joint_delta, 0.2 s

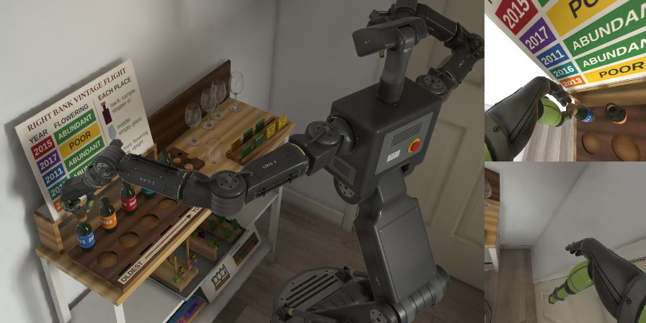R joints 102 78 -60 129 -96 105 -119, 364 -329 332, 0 0 -100, 96 -27 0, 96, tips 15 -12 123, 21 106 124, 4 106 125, -13 107 122, -28 104 102. L joints 102 96 -94 60 77 -59 11, 334 797 182, 1 2 -100, -69 -72 -2, 13, tips 15 -34 125, 23 -61 126, 6 -62 128, -10 -41 66, -21 -39 59. Torso joints 431. Base. Camera -748 1101 1256, 60 -47 -65, -59 -81 4

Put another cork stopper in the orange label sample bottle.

R500500500500500499500500 L501511517553480476526522t500515500i500485500m500486497r500500500l500500500 B500500500
